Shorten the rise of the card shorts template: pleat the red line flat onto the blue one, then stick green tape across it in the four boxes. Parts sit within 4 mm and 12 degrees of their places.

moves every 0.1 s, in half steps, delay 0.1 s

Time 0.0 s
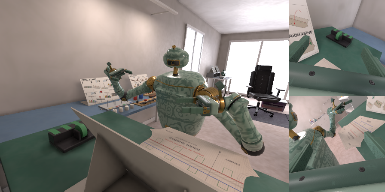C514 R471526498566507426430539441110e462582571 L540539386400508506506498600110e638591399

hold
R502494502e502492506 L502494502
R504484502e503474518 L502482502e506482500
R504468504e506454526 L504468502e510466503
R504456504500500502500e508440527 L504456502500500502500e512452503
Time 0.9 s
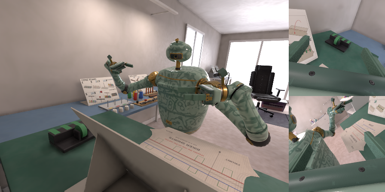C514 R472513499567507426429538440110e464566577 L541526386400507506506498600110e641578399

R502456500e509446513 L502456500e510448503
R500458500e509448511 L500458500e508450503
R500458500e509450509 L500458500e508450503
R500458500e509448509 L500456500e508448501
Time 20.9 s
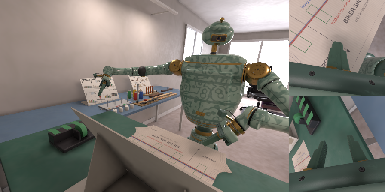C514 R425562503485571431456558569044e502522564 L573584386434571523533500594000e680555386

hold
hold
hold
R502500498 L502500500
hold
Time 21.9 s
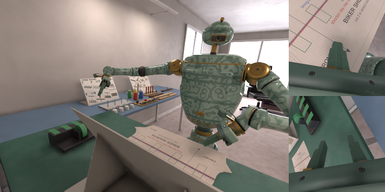C514 R425562503485571431456558569044e502522564 L573584386434571524533500594000e680555386

B510489520
B516483530
B520478539
B524474546
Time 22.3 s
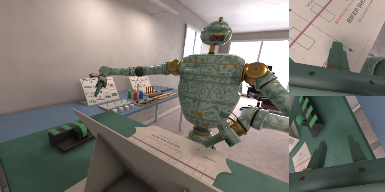C514 R419562492489571430452558566044e493522557 L574584384432571520528500596000e680555389

B528471552
B530470556
B530469557
B530469556
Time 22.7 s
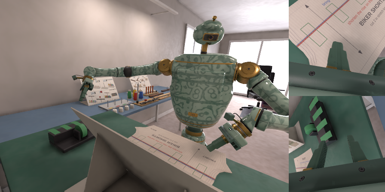C514 R406562461499571430443558559044e469522536 L574584376430571510514500599000e679555397

B528471553
B525474548
B521478540
B517482531
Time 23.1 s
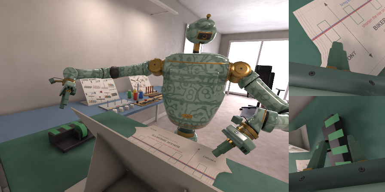C514 R397562426510571430435558550044e449522510 L577584368430571499498500600000e677555405

B511488521
B505494510
hold
hold
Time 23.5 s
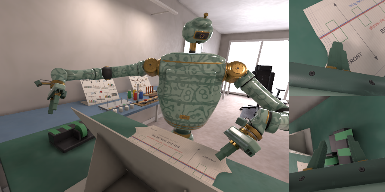C514 R395562411514571431432558545044e441522498 L578584365430571495492499600000e676555408

hold
hold
R500518494
R501536488
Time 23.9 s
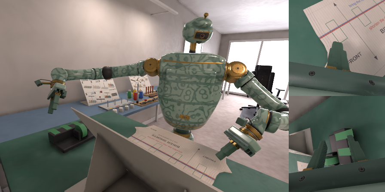C514 R395562411514571431432558545044e441522498 L578584365430571495492500600000e676555408

R499546484
R497546482
R499546484498502502500
R499546484
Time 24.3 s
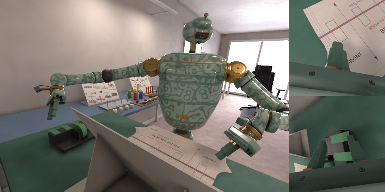C514 R395571408515571431432558545044e442527494 L578584365430571495492500600000e676555408

R501544484
R505540484
R513536485
R517530485
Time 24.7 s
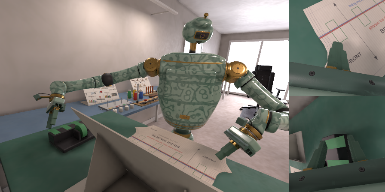C514 R396580405514570430432558545044e443533490 L578584365430571495492500600000e676555408

R513518491
R506506496
R502494500
R500486500
